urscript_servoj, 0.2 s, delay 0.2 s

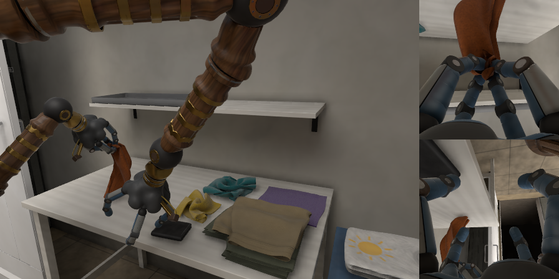R joints 56 99 -144 127 61 -8 -47, 465 -187 110, 10 56 -82, -59 70 40, 130, tips 0 -75 179, 75 0 179, 0 75 179, -75 0 179. L joints -8 4 -18 129 -26 -87 -19, 669 109 255, 78 14 -61, -55 62 -56, 11, tips 0 16 179, 20 0 179, 4 -14 181, -8 0 183. Torso joints 434. Base. Camera -96 -759 545, 85 46 -25, 47 -88 -3
servoj([0.9791, 1.7328, -2.5058, 2.2097, 1.0591, -0.1409, -0.8144]) # right
rq_move(86) # right
set_thumb([0.000, -0.075, 0.179]) # right
set_index([0.075, 0.000, 0.179]) # right
set_middle([0.000, 0.075, 0.179]) # right
set_ring([-0.075, 0.000, 0.179]) # right
servoj([-0.1327, 0.0728, -0.3087, 2.2528, -0.4573, -1.5193, -0.3341]) # left
rq_move(241) # left
set_thumb([0.000, 0.016, 0.179]) # left
set_index([0.020, 0.000, 0.179]) # left
set_middle([0.004, -0.014, 0.181]) # left
set_ring([-0.008, 0.000, 0.183]) # left
set_torso([0.434])
set_base([0.000, 0.000, 0.0000])

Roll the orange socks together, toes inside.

rq_move(85) # right
set_thumb([0.000, -0.074, 0.179]) # right
servoj([-0.1265, 0.0975, -0.3038, 2.2541, -0.4683, -1.5030, -0.3462]) # left
rq_move(255) # left
set_thumb([0.000, 0.000, 0.170]) # left
set_index([-0.004, 0.000, 0.165]) # left
set_middle([0.000, 0.015, 0.163]) # left
set_ring([0.023, 0.000, 0.164]) # left
set_base([0.000, 0.000, -0.0001])
